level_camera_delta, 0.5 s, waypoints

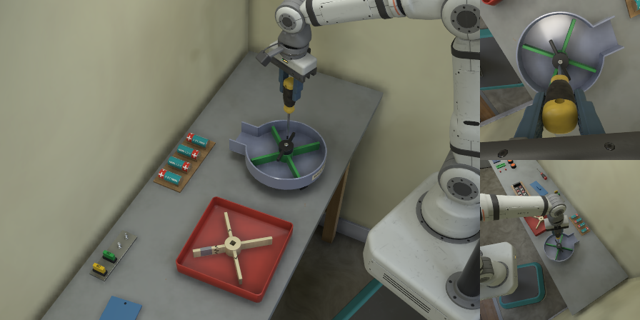R 119 985 1087, 1 100 0, -68 1 73, 32. Base. Camera 1268, 0 75 66, 100 0 0

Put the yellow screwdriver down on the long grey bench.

R507495493499362500469 B500500500
